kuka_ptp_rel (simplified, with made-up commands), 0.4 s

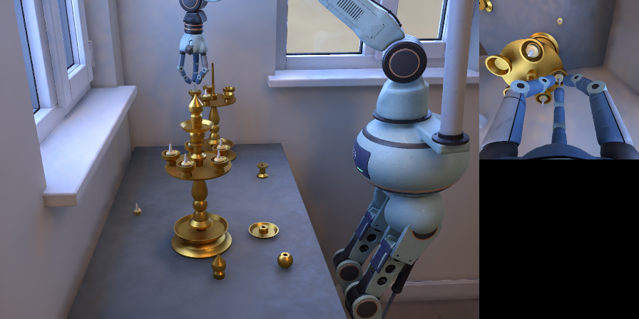R joints 19 39 67 0 66 19, 592 -206 279, 4 -5 -100, 79 -61 6, 15, tips 0 -16 146, 13 8 147, -13 8 147. Torso joints 308. Base. Camera 525 1345 648, -5 -92 -39, -100 5 -1

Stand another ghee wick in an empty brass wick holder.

PTP_REL {A1 -6.50, A2 -1.91, A3 2.41, A4 0.47, A5 -2.93, A6 0.97}
GRIP(16.4)
SET_thumb({thumb_x 0.0, thumb_y -1.0, thumb_z 0.0})
SET_index({index_x 0.9, index_y -0.2, index_z 0.0})
SET_middle({middle_x -1.0, middle_y -0.1, middle_z 0.0})
